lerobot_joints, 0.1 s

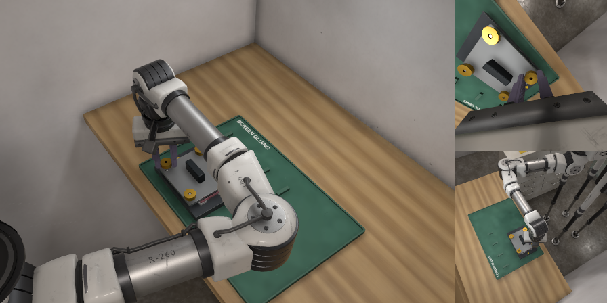R joints 11 89 -85 113 -89 95 -150, 559 324 65, 0 0 -100, -95 31 0, 25. Torso joints 630. Base. Camera 399 -345 819, 29 62 -73, 91 -41 1
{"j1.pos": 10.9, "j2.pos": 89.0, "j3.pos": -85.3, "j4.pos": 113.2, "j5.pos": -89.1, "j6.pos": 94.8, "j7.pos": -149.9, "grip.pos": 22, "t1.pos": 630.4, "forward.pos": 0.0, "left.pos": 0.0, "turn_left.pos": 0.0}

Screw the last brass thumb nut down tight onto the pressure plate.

{"j1.pos": 10.9, "j2.pos": 88.9, "j3.pos": -85.5, "j4.pos": 113.2, "j5.pos": -89.4, "j6.pos": 94.7, "j7.pos": -149.9, "grip.pos": 17, "t1.pos": 630.5, "forward.pos": -0.1, "left.pos": -0.1, "turn_left.pos": 0.0}
